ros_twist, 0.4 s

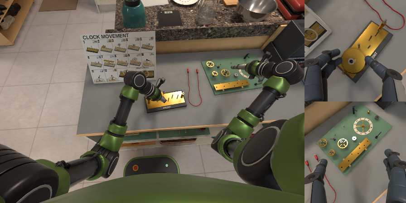R 534 -539 202, 45 -31 -84, -57 -82 0, 126, tips 0 -75 146, 12 74 147, -12 74 147. L 488 -70 118, 41 -29 -87, -74 -66 -13, 52, tips 0 30 146, 12 -42 146, -12 -37 150. Base. Camera 96 -6 822, 44 -3 -90, -7 -100 0

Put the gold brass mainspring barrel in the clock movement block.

right_twist: {linear: {x: 0.000, y: 0.000, z: 0.000}, angular: {x: 0.00, y: 0.00, z: 0.00}}
right_gripper: {position: 0.126}
right_thumb: {thumb_x: 0.000, thumb_y: 0.000, thumb_z: 0.000}
right_index: {index_x: 0.000, index_y: 0.000, index_z: 0.000}
right_middle: {middle_x: 0.000, middle_y: 0.000, middle_z: 0.000}
left_twist: {linear: {x: 0.001, y: 0.000, z: -0.038}, angular: {x: 0.00, y: 0.00, z: 0.00}}
left_gripper: {position: 0.038}
left_thumb: {thumb_x: 0.000, thumb_y: 0.000, thumb_z: 0.000}
left_index: {index_x: 0.000, index_y: 0.000, index_z: 0.000}
left_middle: {middle_x: 0.000, middle_y: 0.000, middle_z: 0.000}
cmd_vel: {linear: {x: 0.000, y: 0.000}, angular: {z: 0.000}}
